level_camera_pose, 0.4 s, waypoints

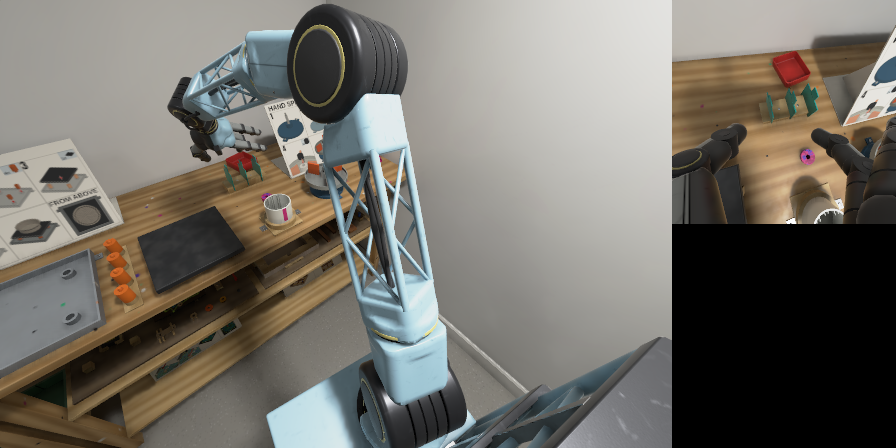R -375 442 805, -14 78 61, 93 -11 36, 85, tips 0 -61 176, 30 125 157, 0 47 178, -30 125 157. Base. Camera 652, 0 70 72, 100 0 0
R406611451486578561593489536085t500500500i500500500m500500500r500500500 B500500500

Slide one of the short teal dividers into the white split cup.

R396624470473581552583492555055t500514500i500500499m500481500r500500499
